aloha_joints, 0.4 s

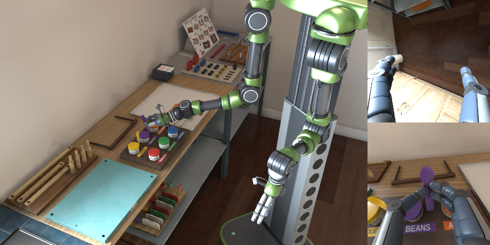R joints 32 -7 81 76 -22 24, 526 -503 114, 55 -71 -44, -79 -62 1, 3, tips 0 -10 144, 12 10 145, -12 10 146. L joints 26 -17 120 5 -109 6, 386 357 166, 50 24 -83, -69 -46 -55, 126, tips 0 75 145, 12 -74 147, -12 -74 147. Torso joints 816. Base. Camera 1107 1171 1305, -36 -75 -56, -90 43 0
[0.452, -0.299, 2.102, 0.084, -1.905, 0.111, 1.00, 0.000, 0.075, 0.145, 0.012, -0.074, 0.147, -0.012, -0.074, 0.147, 0.562, -0.115, 1.414, 1.323, -0.392, 0.422, 0.03, 0.000, -0.010, 0.144, 0.012, 0.010, 0.145, -0.012, 0.010, 0.146, 0.816, 0.000, 0.000, 0.000]

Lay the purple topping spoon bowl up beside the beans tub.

[0.451, -0.299, 2.102, 0.083, -1.905, 0.112, 1.00, 0.000, 0.075, 0.145, 0.012, -0.074, 0.147, -0.012, -0.074, 0.147, 0.563, -0.110, 1.397, 1.350, -0.393, 0.392, 0.00, 0.000, 0.001, 0.138, 0.012, 0.002, 0.142, -0.012, -0.001, 0.142, 0.816, 0.000, 0.000, 0.000]
